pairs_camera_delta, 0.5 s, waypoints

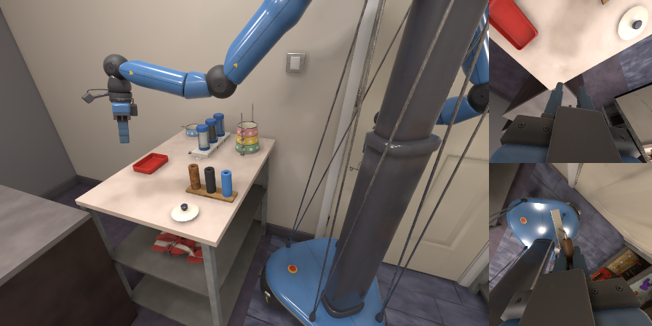R 565 15 1022, 1 86 51, 87 -26 42, 14. L -412 -87 777, -11 91 39, 43 40 -81, 30. Base. Camera 1333, -1 -86 -51

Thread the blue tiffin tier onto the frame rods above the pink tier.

R: position x=+2 y=+0 z=+0 rotation rx=+0.0 ry=-0.1 rz=+0.2 grip=-14 | L: position x=+3 y=-2 z=-1 rotation rx=-0.1 ry=-0.1 rz=+0.2 | base forward=-20 left=-31 turn_left=-12.8
